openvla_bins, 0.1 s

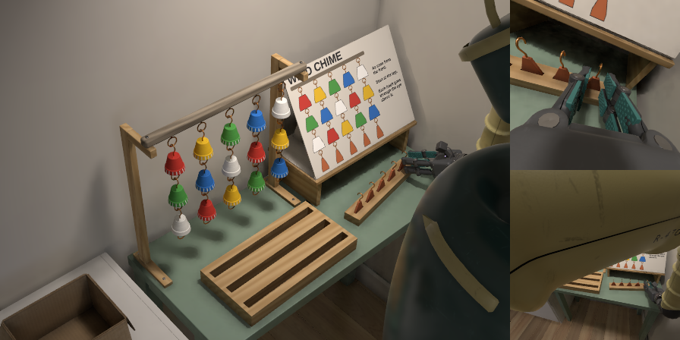R 462 -23 2070, -71 -6 71, 63 -51 59, 26. Camera 1403, 1 -75 -66

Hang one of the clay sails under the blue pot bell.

127 128 129 128 128 128 0
